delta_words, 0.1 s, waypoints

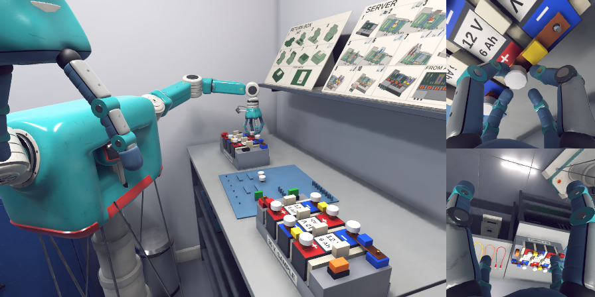R -148 66 207, -1 100 0, 27 0 96, 126, tips 0 -73 123, 72 0 123, 0 72 123, -72 0 123. L 136 350 1255, 1 100 1, -20 0 98, 33, tips 0 24 123, 27 0 124, 0 -23 123, -23 0 124. Base. Camera 1341, -2 32 95, 100 7 0

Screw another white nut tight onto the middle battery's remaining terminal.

R left 2 tipaway 0i500500500m500500500r500500500 L left 7 ccw 18 tipleft 1 close 2t500498499i496500499m500501500r500500500 B501500500
